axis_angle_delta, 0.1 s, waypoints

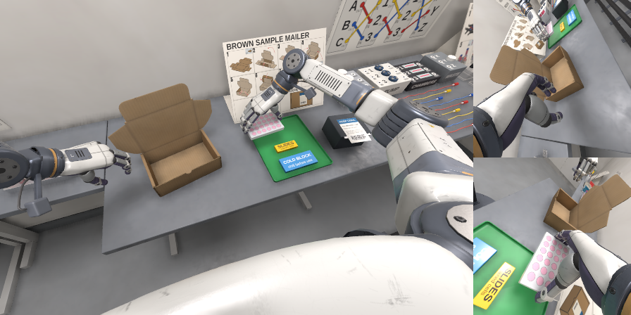R 570 -271 94, 0 0 -100, -9 100 0, 96, tips 14 -25 116, 21 114 119, 4 114 121, -12 113 118, -28 106 101. L 479 202 147, 18 1 -98, -35 94 -6, 45, tips 15 -17 125, 24 -77 125, 6 -77 125, -10 -40 66, -22 -39 60. Base. Head -19 55. Camera 118 -23 613, 55 -18 -82, -32 -95 0

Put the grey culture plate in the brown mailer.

right position: -0.6 7.6 2.0; rotation: 0.25 0.02 0.97 2.1; thumb: -0.2 0.2 0.1; index: 0.0 -1.2 0.4; middle: 0.0 -0.7 0.1; ring: 0.0 -0.7 0.2; little: 0.0 0.0 0.0
left position: 0.0 0.0 0.0; rotation: 0.01 -0.05 -1.00 0.7; gripper: 4.6; thumb: 0.0 0.0 0.0; index: 0.0 0.0 0.0; middle: 0.0 0.0 0.0; ring: 0.0 0.0 0.0; little: 0.0 -0.1 0.0
base: 0.0 0.0 0.0
head: 0.2 -0.1
